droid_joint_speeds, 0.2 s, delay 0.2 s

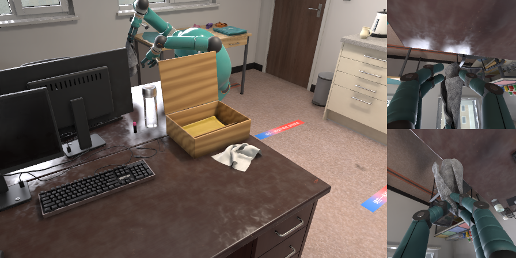R joints 161 37 -88 73 107 -109 21, 520 -13 345, 30 -27 -92, 69 72 2, 0, tips 0 -5 146, 12 5 147, -12 3 148. L joints 144 92 -100 111 -42 56 45, 500 148 214, 11 -66 -75, 99 14 2, 28, tips 0 23 146, 12 -22 147, -12 -22 146. Torso joints 323. Base. Camera 1264 1796 810, -48 -71 -51, -83 56 1

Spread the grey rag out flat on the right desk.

[-0.01, -0.09, -0.03, -0.25, 0.10, -0.16, 0.33, 1.00, 0.000, 0.000, 0.000, 0.000, 0.000, 0.000, 0.000, 0.000, 0.000, -0.10, 0.12, -0.06, 0.28, -0.13, -0.40, 0.18, 0.78, 0.000, 0.000, 0.000, 0.000, 0.000, 0.000, 0.000, 0.000, 0.000, 0.000, 0.000, 0.000, 0.00]
